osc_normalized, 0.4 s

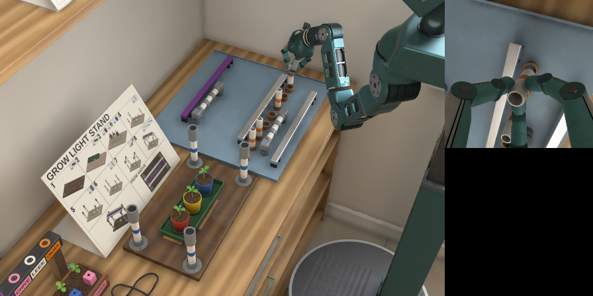R 474 -325 114, 27 -8 -96, -93 24 -28, 16, tips 0 -15 151, 15 8 151, -14 8 152. Base. Camera -64 1197 1327, 33 -62 -71, -88 -47 0

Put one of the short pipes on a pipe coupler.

[0.061, 0.046, 0.064, 0.000, 0.000, 0.027, 0.99, 0.000, 0.000, 0.000, 0.000, 0.000, 0.000, 0.000, 0.000, 0.000, 0.000, 0.000, 0.000]
